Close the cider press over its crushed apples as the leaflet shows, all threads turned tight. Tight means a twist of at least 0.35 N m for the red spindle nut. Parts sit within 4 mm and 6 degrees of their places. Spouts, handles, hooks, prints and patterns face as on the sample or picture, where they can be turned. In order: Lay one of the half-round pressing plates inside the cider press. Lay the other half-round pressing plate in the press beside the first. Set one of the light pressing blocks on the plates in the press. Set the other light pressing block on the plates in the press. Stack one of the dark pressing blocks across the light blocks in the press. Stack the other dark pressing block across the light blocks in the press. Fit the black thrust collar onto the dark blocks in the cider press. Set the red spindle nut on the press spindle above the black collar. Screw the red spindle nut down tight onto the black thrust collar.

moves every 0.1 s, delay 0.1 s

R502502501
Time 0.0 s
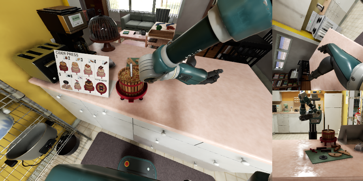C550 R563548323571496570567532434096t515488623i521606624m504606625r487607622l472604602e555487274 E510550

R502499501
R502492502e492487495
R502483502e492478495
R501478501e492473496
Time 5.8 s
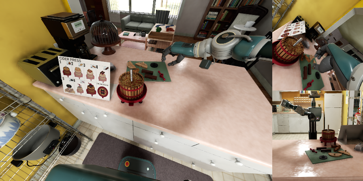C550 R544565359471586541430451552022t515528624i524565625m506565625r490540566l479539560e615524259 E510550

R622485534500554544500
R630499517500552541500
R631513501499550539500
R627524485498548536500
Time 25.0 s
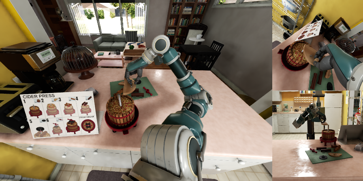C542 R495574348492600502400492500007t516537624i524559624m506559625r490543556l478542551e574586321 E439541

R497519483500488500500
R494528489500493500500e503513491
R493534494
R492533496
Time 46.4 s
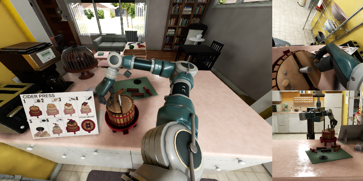C542 R461596332505600500430504428008t514534624i523556625m506558625r490543555l478542551e553558340 E439541

R500504498502502494500
R501506498
R501506499
R500505499
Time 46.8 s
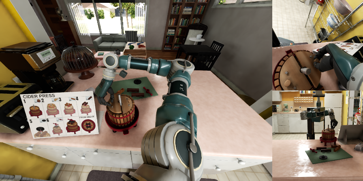C542 R462598332514599502429512431008t514534624i523556625m506558625r490543555l478542551e550557342 E439541

R500504499499500503500
R501504498498500506500
R503504498498500507500
R504505499498500507500
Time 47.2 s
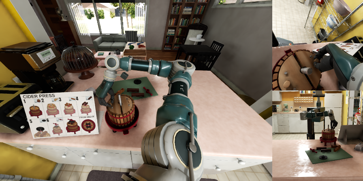C542 R462599332511599501429508431008t514534624i523556625m506558625r490543555l478542551e552558341 E439541

R503507499499500505500
R502508499499500503500
R501506498t501511496
hold
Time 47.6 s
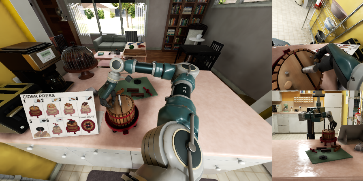C542 R462602333503600499428501430008t514534624i523556625m506558625r490543555l478542551e555560339 E439541

hold
R501499499
R501495499
R500491499
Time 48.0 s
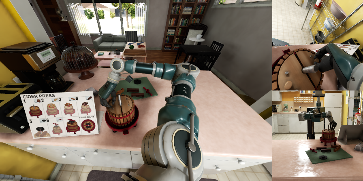C542 R462602333503600499428501430008t514534623i523556625m506558625r490543555l478542551e556560339 E439541

R500489498
R500489498
R501491498
hold
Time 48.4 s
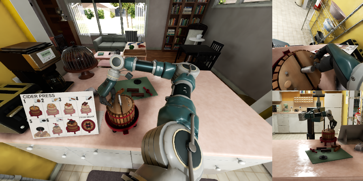C542 R462597333503600499428501430008t514534623i523556625m506558625r490543555l478542551e555560339 E439541

hold
R500500498
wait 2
R499500498501500497500
R498500498503500493500
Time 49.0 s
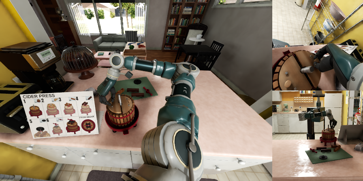C542 R462597332503600499428501430008t514534623i523556625m506558625r490543555l478542551e555560339 E439541

R497500498503500491500
R497501498503499492500
R498503498502499495500
R500505498
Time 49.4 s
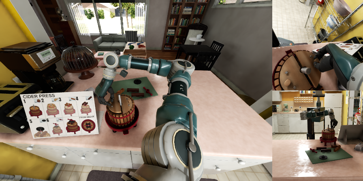C542 R462597332514599502429512430008t514534623i523556625m506558625r490543555l478542551e550557341 E439541

R501506498
R500505498
R500504498499500503500
R501504498498500506500
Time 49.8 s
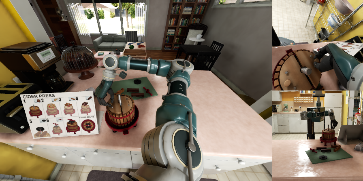C542 R461599332515599503430512430008t514534623i523556625m506558625r490543555l478542551e549557342 E439541

R503505499498500507500
R504505499499500507500
R503507499499500505500
R502508499499500503500
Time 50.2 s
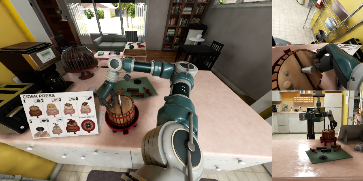C542 R462601332505600500429504430008t514534623i523556625m506558625r490543555l478542551e554559340 E439541

hold
hold
R501502498
R501502498500500500500
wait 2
R500501498t500505499i500498499m500497499
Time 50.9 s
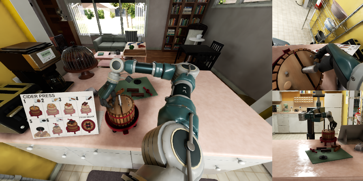C542 R462602332503600499429502430007t514534623i523556625m506557625r490543555l478542551e555560339 E439541

R500500498t501500500i500499500m500499500
Rt500499500i500501500m500501500
Rt500499500i500502500m500502500
Rt500498500i500503500m500503500
Rt500498500i500503500m500503500
